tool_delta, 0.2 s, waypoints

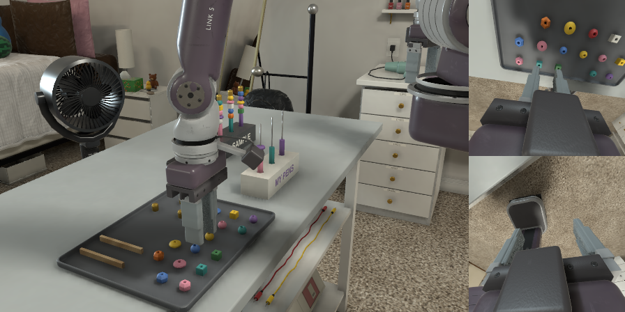R 459 208 1103, 0 100 0, 72 0 69, 94. L -57 354 614, 1 100 1, 47 -1 88, 28. Base. Camera 1206, -1 35 94, 100 1 0

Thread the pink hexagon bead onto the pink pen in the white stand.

R500500500500500500500 L494456521501500500500 B500500500
